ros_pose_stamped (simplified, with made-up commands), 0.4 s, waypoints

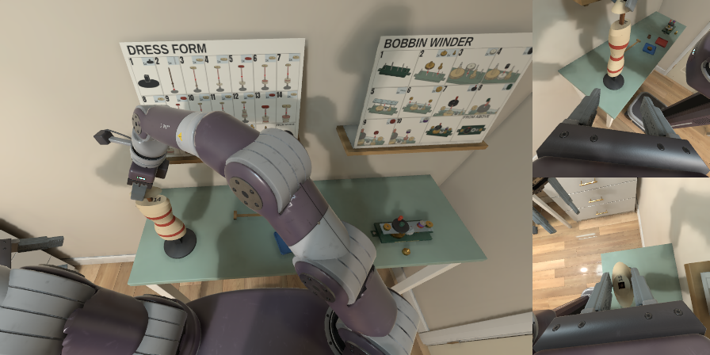R 374 303 335, -3 49 -87, 100 6 -1, 36. L 232 471 276, 42 -67 -61, -85 -53 0, 71. Base. Camera 17 0 800, 63 -3 -77, -4 -100 0
right_pose: {position: {x: 0.3740, y: 0.3027, z: 0.3348}, orientation: {x: -0.664, y: -0.704, z: -0.171, w: 0.186}}
right_gripper: {position: 0.0356}
left_pose: {position: {x: 0.2321, y: 0.4713, z: 0.2763}, orientation: {x: 0.785, y: -0.434, z: 0.386, w: 0.214}}
left_gripper: {position: 0.0713}
base: {forward: 0.0000, left: 0.0000, turn_left: 0.000}

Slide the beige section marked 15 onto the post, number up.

right_pose: {position: {x: 0.3750, y: 0.3031, z: 0.3174}, orientation: {x: -0.664, y: -0.704, z: -0.171, w: 0.186}}
right_gripper: {position: 0.0335}
left_pose: {position: {x: 0.2322, y: 0.4713, z: 0.2763}, orientation: {x: 0.785, y: -0.434, z: 0.386, w: 0.214}}
